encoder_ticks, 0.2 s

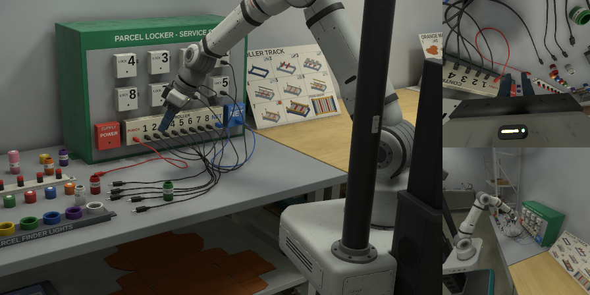R joints -33 29 100 26 28 -46, 563 386 149, 24 40 -88, -86 51 0, 21. Torso joints 448. Base. Camera -940 721 618, 90 -30 -33, -31 -95 2
1668,2378,3186,2339,2364,1521,21,448,0,0,2048

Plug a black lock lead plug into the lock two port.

1633,2432,3138,2403,2396,1375,21,448,0,0,2048
